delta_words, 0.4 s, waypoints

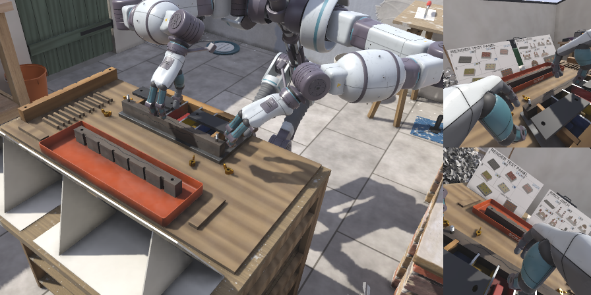R -138 637 1047, 0 100 0, -58 0 -82, 49, tips 21 23 153, 30 93 155, 6 93 155. L 81 647 928, -35 90 25, 74 11 66, 48, tips 21 -24 153, 30 -93 154, 6 -92 155. Base. Camera 1571, 3 60 80, 100 -4 0

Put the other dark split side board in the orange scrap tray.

R right 1 down 4 near 1 tipaway 0 close 1t500500500i500499500m500499500 L left 1 down 3 away 2 tipaway 0 open 1t500500500i500500500m500500500 B500500500
